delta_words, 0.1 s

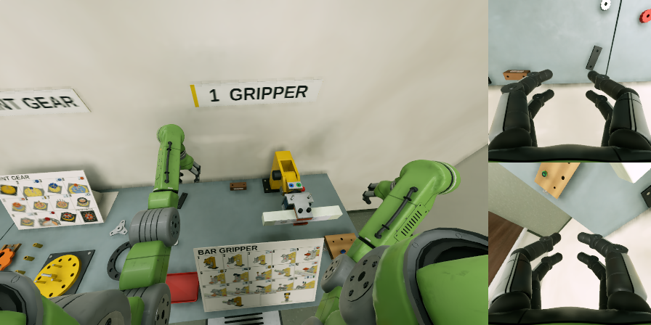R 489 549 287, 24 94 24, -71 0 71, 24, tips 19 -20 147, 18 20 147, -18 20 147, -18 -20 146. L -261 628 455, -1 100 1, -100 -1 -4, 53, tips 18 35 147, 18 -34 147, -18 -34 147, -18 36 147. Base. Camera 1614, 0 76 66, 100 0 0

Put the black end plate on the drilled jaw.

R left 1 open 1i500501500m500499500r500501500 L left 25 down 42 away 1 cw 3 close 7t500497500i500503500m500503500r500496500 B500500500
